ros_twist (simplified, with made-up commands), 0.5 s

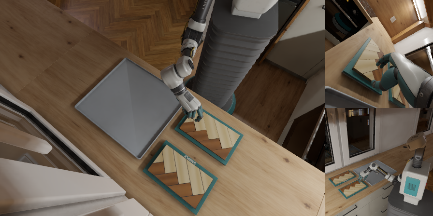R 546 -159 60, 33 13 -94, 37 90 25, 48, tips 15 15 124, 24 78 126, 6 78 125, -10 40 66, -22 39 60. Base. Camera 883 -207 851, -39 -11 -91, -24 97 -1

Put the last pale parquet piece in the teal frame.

twist: {linear: {x: -0.125, y: -0.006, z: 0.142}, angular: {x: 0.00, y: 0.00, z: 0.00}}
gripper: {position: 0.048}
thumb: {thumb_x: 0.000, thumb_y: 0.000, thumb_z: 0.000}
index: {index_x: 0.000, index_y: 0.000, index_z: 0.000}
middle: {middle_x: 0.000, middle_y: 0.000, middle_z: 0.000}
ring: {ring_x: 0.000, ring_y: 0.000, ring_z: 0.000}
little: {little_x: 0.000, little_y: 0.000, little_z: 0.000}
cmd_vel: {linear: {x: 0.000, y: 0.000}, angular: {z: 0.000}}
